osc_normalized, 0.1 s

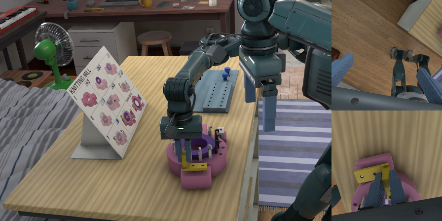R 510 23 100, 0 0 -100, 98 -20 0, 12. L 387 331 388, 0 0 -100, 0 -100 0, 110. Base. Camera 608 1077 800, -5 -89 -46, -99 11 -10

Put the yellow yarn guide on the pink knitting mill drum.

[-0.002, -0.002, -0.029, 0.000, 0.000, 0.000, 1.00, 0.000, 0.000, 0.000, 0.000, 0.000, 0.000, -1.00, 0.000, 0.000, 0.000]
